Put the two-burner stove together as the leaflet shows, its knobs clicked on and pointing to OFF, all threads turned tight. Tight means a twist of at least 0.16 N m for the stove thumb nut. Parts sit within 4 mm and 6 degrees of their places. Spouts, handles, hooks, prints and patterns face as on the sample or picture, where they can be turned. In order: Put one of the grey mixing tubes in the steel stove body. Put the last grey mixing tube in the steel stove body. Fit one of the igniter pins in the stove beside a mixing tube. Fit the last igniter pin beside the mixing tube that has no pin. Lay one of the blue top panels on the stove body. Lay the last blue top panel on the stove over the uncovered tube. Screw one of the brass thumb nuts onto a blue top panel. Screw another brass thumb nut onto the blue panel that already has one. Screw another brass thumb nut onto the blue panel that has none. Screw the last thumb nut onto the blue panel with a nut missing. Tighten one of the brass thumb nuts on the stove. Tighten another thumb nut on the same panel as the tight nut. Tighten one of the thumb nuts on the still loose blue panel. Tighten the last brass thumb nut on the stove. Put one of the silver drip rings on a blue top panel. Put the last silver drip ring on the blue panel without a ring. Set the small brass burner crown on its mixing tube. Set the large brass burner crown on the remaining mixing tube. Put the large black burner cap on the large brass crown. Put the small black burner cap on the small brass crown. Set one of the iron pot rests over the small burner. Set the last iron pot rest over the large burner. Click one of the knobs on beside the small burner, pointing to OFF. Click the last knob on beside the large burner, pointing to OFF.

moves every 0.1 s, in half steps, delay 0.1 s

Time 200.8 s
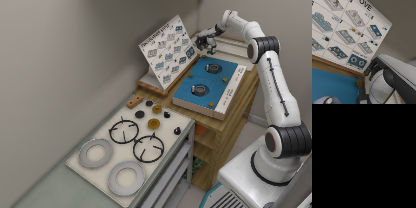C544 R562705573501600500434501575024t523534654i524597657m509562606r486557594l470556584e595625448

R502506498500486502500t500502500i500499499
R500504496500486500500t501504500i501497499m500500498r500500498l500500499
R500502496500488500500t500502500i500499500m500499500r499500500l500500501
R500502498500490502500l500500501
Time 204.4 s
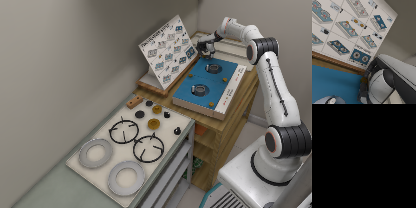C544 R562715573500600500442500582007t524546653i525585655m509562601r486557590l470556581e594625449

R500498494500548498500m500500496r500501496l501501497
R500498494502544498500i501478489m500500496r500501496l500501497
R498498494502544498500t504518492i497480490m500500496r499501496l500501497
R500498494500544498500t506517493i499482491m500500496r499501496l500501497
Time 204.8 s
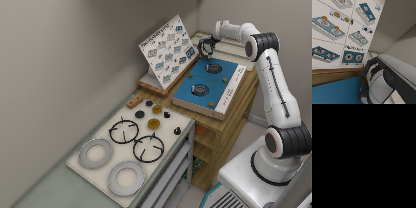C544 R562715573500600500475500597005t522547653i530584655m509562595r486558585l470557577e590619444

R502498494500544498500t504516493i503483491m500501496l500501497
R500500494500550498500t504514494i503484492r500502497
R498500494500552496500t503513494i503485493m500502498l500501498
R498498494502554496500t503512495i503486494r500502499
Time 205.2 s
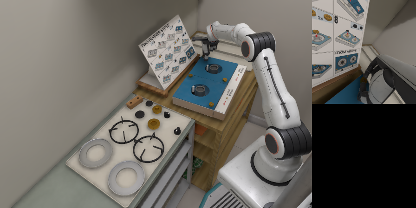C544 R562714572499600500510501599006t524546654i525585656m509563590r486559581l469559573e585617442

R498498494502558498500t502512495r499502499
R498500494500566498500
R498498496500558496500t502511495i501487493
R498498496500530496500t502511496i501487494
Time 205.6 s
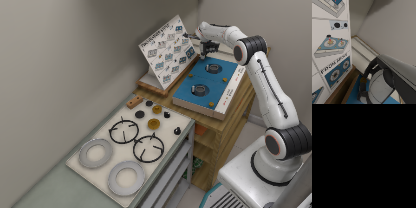C544 R562714572499600500546500589007t525546654i527585656m509564589r486561579l469560572e579623444

hold
Rt502511496i502488494
hold
Rt501506498i501493497
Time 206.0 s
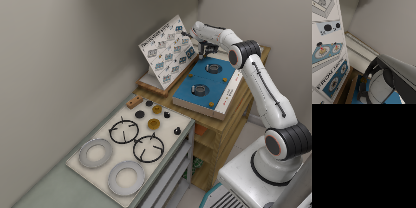C544 R562714572500600501563500578008t525546654i525585656m509564589r485561579l469560572e576627446

Rt500501500i500499500
R498496498500492500500t500499500i500501500
R500494498500472500500t500498500i500501500
R502494498500452500500t500498500i500501499
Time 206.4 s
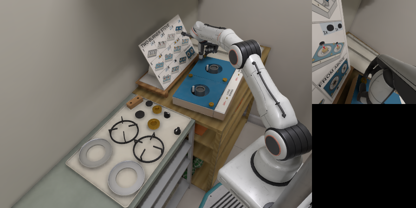C544 R562714572500600500559500581010t525544654i525587657m509564589r485561579l469560572e576627446

R500494500500440500500t500497500i500501499
R500496500500432502500t499494500i499507499m500499505r500499502l500499502
R500496500502438502500t500496500i499508499m500498510r500497509l501497508
R504494500502446502500i499506500m500497511r500498506l501498505
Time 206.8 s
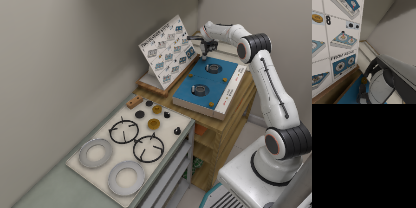C544 R561714572501600499516501599017t524540654i524592656m509563592r485560581l468559573e583619443

R504494502502452502500i500501500m500500508r501496506l501498507
R504496502500456504500m500500506r501497505l501499506
R502498500500458504500i500498500
R502498500500456502500r500500503
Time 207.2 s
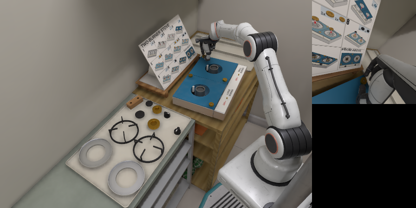C544 R562714572502600500481501598019t525539654i524595656m509562604r486556590l470556583e588617443

R502496500500454502500m500500501r499501502l500500501
R500496500500452504500
R500498500500448504500r500501502
R500498502500442504500
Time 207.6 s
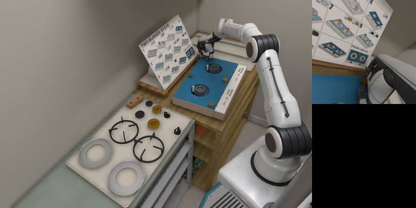C544 R562714573502600500448501585018t525539654i524594656m509561605r486556593l469556584e592622446

R502498500498444502500
R502498498498464502500
hold
R500496496
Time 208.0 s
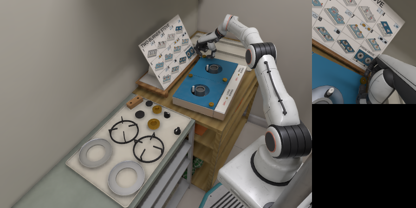C544 R562714573501600501423501563018t525539654i524594656m509561605r486557594l469556584e596634453

hold
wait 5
R500498498t500505501i501495501
R500500498500502500500t500510501i501490501
Rt500505498i501495498m500500499r500500499l501500499
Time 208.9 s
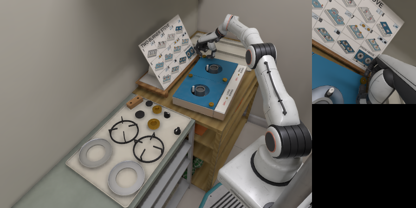C544 R562714573501600500423500564016t525540654i524593656m509561605r486557594l469556584e596635453

R500498498500506500500t500498500i500499500m500500501r499500500l501500500
R500498496502520500500t500504497i501492496m500500499r500501498l501500499
R500496496502536500500t502514494i503483492m500500496r500500496l500500496
R500496496500546500500t503522490i505477488r500500496l501500496
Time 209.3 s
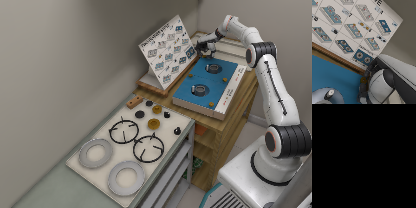C544 R562714573501600500428500569010t524544654i525588656m509561605r486557593l470556584e596632452

R502496496500552500500t503520491m500500495r500500496l501501496
R499496492502552500500t504522490i500477488m500500495r500500496l501501497
R495496492502548498500t507521491r500501496l501501497
R498496494502546498500t509519492i493480489m500500496r500501496l500501497
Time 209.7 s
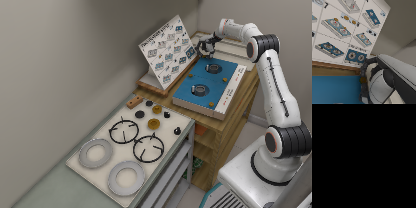C544 R562714573499600500459500591004t519547653i537583656m509561598r486557587l470557579e592621446

R500498496502546498500t509517492i500481489m500500496r500501496l500501497
R500500496500544498500t507515493i501483491m500500496r499501496l500501497
R500500496500542498500t506513494i501486493m500501496r499501497l500501497
R500500496500538498500t505511495i502488494m500501497r499502498
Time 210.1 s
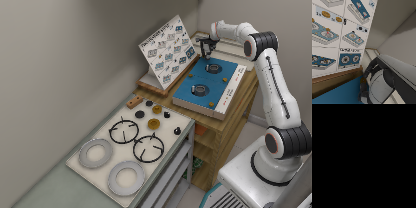C544 R562714573500600500488500599006t523546654i526585657m509562594r486558583l470558575e588617443

R498498496502524498500m500502498r500502498l500501498
Rt503510496i502489495m500502498
Rr500502499
Rt503511496
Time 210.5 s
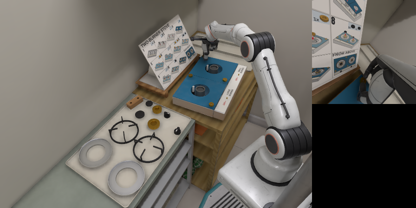C544 R562714572500600501511499599008t525545654i525585657m509564590r486560580l469560572e585617442

Rt502508497i501492496
Rt500502499i500498499r500499500
R498498496500496500500t500499500i500501500
R498500496500478500500t500498500i500501500
R500500498500460500500t501498500i500501499
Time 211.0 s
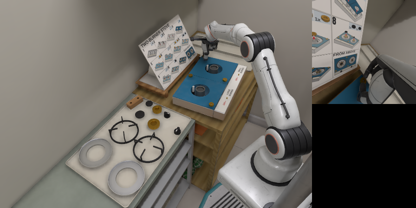C544 R562714572500600500509499600010t524545654i525587657m509564589r486560580l469560572e585617442

R500500500500454500500t501497500i500501499
R500500500500456500500t500494500i500506499m500499504r500499502l500499502
R500498500500456502500t499496500i499507499m500499508r500499505l500499504
R502496500500456502500i499505500m500499508r500499505l501497508
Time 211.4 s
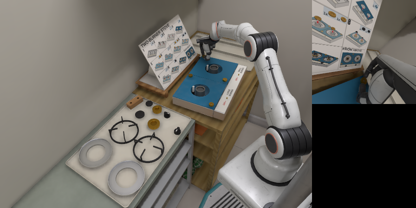C544 R561714572501600500478500597015t525541654i525590656m509564590r486560580l469559572e589618443

R502496500500452502500m500500509r500498509l501498505
R502498500500448502500i500499500m500499508
R500498500500446504500i500499500m500499506r500499506l500500502
R502496500500460504500m500499504
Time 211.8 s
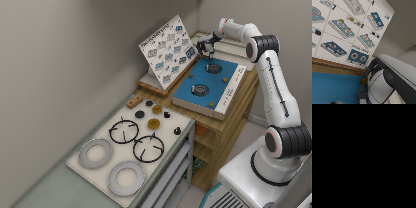C544 R562714573502600500444501583019t524539654i524595656m509563602r486557590l469557579e593624448

R502498498500482502500r500500503l500500502
Rl500500502
R500498496498500502500l500500502
Rl501500502
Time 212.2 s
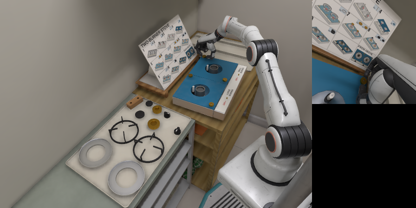C544 R562714573501600501430500571018t524539654i524594656m509562605r486557593l469557581e595630451

hold
Rl501499501
Rl500499501
Rl500499501
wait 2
R500498498t500503500i500497500
R500500498500502500500t500509500i501491500
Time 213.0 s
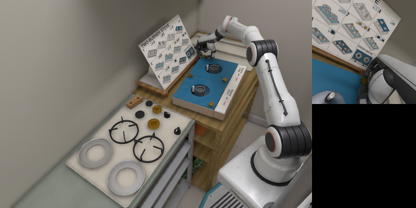C544 R562714573500600500430500571018t524539654i524594656m509562605r486557594l470555584e595630451

R500500498500504500500t500502500i500498499
R500498498500506500500t501509497i502492496m500500497r499501497l501501498
R500496496500522500500t502516493i503485492m500499495r500500496l501501496
R500496496500538500500t503522490i504480490r500500496
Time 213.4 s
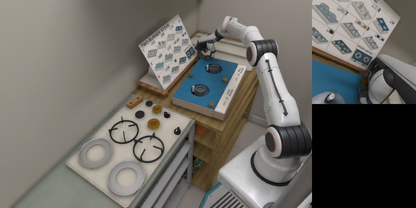C544 R562714573500600500432500573010t524544654i525589655m509562605r486557593l470556584e595630451

R500496496502544500500m500500495r500500496l501501496
R500496496502546498500t504522490i503481491m500500495r500500496l501501497
R500496496500546498500m500500496r500500496l500501497
R500498496500544498500m500500496r500501496l500501497
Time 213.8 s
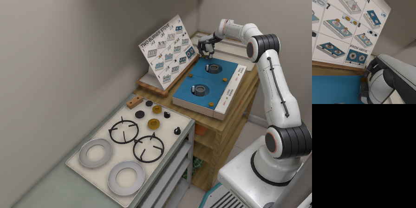C544 R562714573500600500458500591006t523547654i526586654m509561598r486557588l470557579e592621446

R500498498502544498500i504480490m500500496r500501496l500501497
R500498498502544498500i504481490m500500496r499501496l500501497
R500498496500544498500t505521490m500501497r499501496l500501497
R500500496500546498500
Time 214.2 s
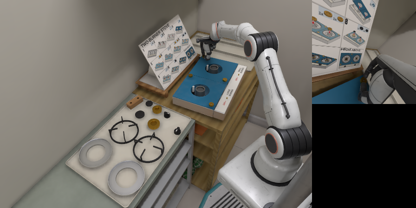C544 R562714572500600500486500599006t523547654i526586655m509561593r486558583l470558575e588617443

R498500496500550498500t505519490i502483491m500502498r500502498
R498500496500554498500t505519491m500502498l500500499
R498498496500556498500i502484492r500502499
R498498498500554498500t505518491r499502499
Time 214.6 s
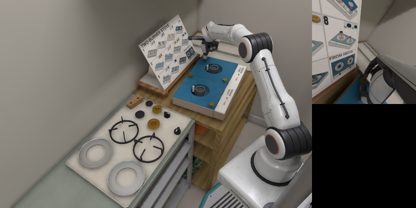C544 R562714572499600500527500596007t523547654i526586655m509563590r486560580l469559573e583618442

R500498498500550498500
R500498498500544498500
R500498498498526498500t506517491i501485492
R500498498498510498500t507517492
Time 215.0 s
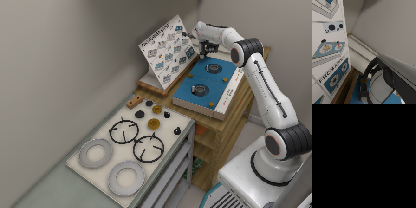C544 R562714572499600501557500582007t522547654i527586655m509564589r485561579l469559572e577625445

Ri502485493
hold
hold
hold
hold
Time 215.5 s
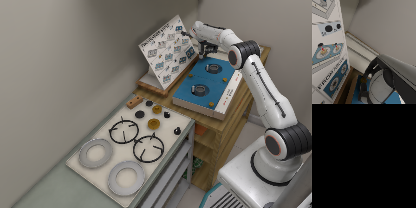C544 R562714572500600500563500577007t522547654i526586655m509564589r485561579l469559572e576628446

hold
Rt504509497i501493497
Rt499500500i500499500
Rt500499500i500501500
R500500498t500498500i500502500
Rt501498500i500502500
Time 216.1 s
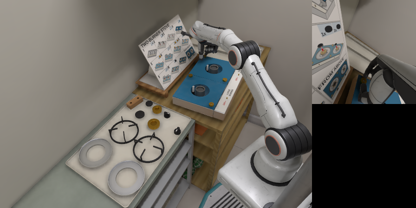C544 R562714572500600500563500577010t522545655i526587656m509564589r485561579l469559572e576628446

Rt501497500i500503500
Rt501494500i499506500m500499506r500498505l501498504
Rt501496500m500499508
Ri499503501m500500508r500498510l501497508
Rt501499500m499500508r500498507l500499505
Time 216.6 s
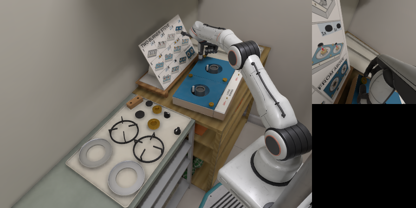C544 R562714572500600500564500577017t523540654i525593656m509563594r485559583l469557575e576628446

Rt501500500m499499507r500500505l500500504
Rm500499506r500500503l501500502
R500492498m500500503r500500503l501500502
R500484498m500500502l501500502
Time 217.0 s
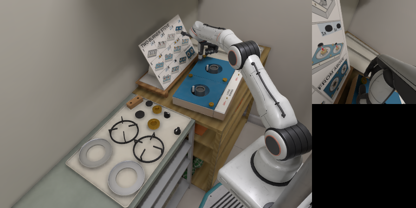C544 R562714572500600500564500577018t524539654i525594657m509562604r486558591l469556581e576628446

R500480498r500499502l501500502
R502480498
R502484498l501499501
hold
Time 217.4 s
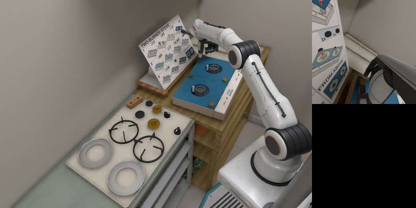C544 R562711572500600500564500577018t524539654i525594657m509562605r486557594l470556584e576627446

hold
hold
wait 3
Re500508500
R500496498e500512498
